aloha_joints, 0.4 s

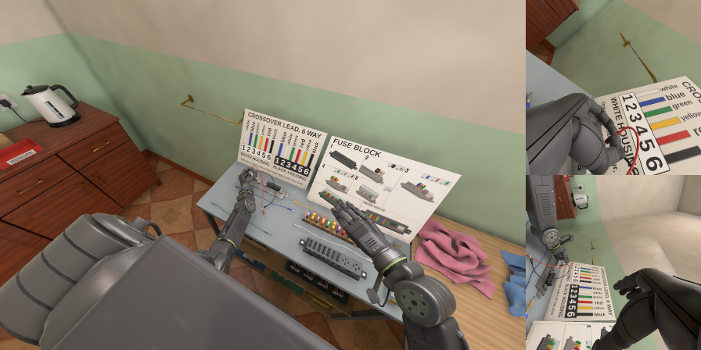R joints -10 25 -15 135 50 -41 -62, 418 -65 243, 73 27 -63, 11 86 50, 81, tips 13 -10 103, 18 89 104, 3 90 105, -11 90 102, -24 88 86. L joints 7 -2 16 64 38 20 65, 584 345 75, 99 -14 9, -16 -96 23, 0, tips 15 -34 90, 16 -45 92, 5 -37 53, -9 -36 47, -19 -35 43. Torso joints 834. Base. Head 29 50. Camera 120 37 700, 56 31 -77, 48 -88 0
[0.131, -0.033, 0.284, 1.120, 0.656, 0.354, 1.129, 0.00, 0.015, -0.034, 0.090, 0.016, -0.045, 0.092, 0.005, -0.037, 0.053, -0.009, -0.036, 0.047, -0.019, -0.035, 0.043, -0.183, 0.439, -0.263, 2.365, 0.866, -0.722, -1.076, 1.00, 0.013, -0.010, 0.103, 0.018, 0.089, 0.104, 0.003, 0.090, 0.105, -0.011, 0.090, 0.102, -0.024, 0.088, 0.086, 0.834, 0.000, 0.000, 0.000, 0.504, 0.873]

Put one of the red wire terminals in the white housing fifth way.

[0.131, -0.028, 0.282, 1.115, 0.656, 0.356, 1.135, 0.00, 0.018, -0.054, 0.076, 0.021, -0.024, 0.073, 0.005, -0.038, 0.053, -0.009, -0.036, 0.047, -0.018, -0.035, 0.044, -0.183, 0.438, -0.263, 2.365, 0.866, -0.722, -1.076, 1.00, 0.013, -0.010, 0.103, 0.018, 0.089, 0.104, 0.003, 0.090, 0.105, -0.011, 0.090, 0.102, -0.024, 0.088, 0.086, 0.834, 0.000, 0.000, 0.000, 0.503, 0.873]
